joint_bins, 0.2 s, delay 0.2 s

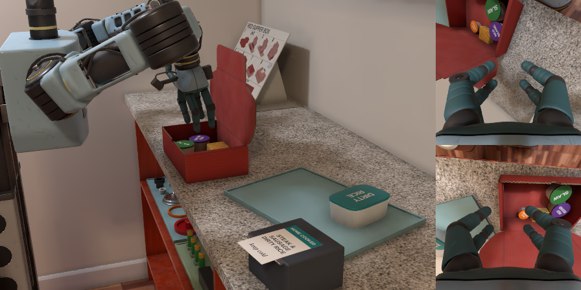R joints 123 44 -105 127 105 -79 -15, 380 -104 1031, 16 4 -99, -9 100 2, 53, tips 18 -35 131, 19 34 131, -19 35 131, -19 -35 131. L joints 84 78 -64 122 109 -81 -19, 424 218 1065, 20 -43 -88, -37 80 -47, 40, tips 19 28 131, 19 -28 131, -19 -28 131, -19 28 131. Torso joints 673. Base. Camera 106 -1283 1389, 25 91 -33, 96 -27 -3

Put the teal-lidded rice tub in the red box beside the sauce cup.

128 164 123 120 119 119 82 122 128 128 128 128 128 128 128 128 128 128 128 128 128 128 128 128 128 128 128 92 128 128 128 128 128 128 128 128 128 128 128 128 128 128 128 128
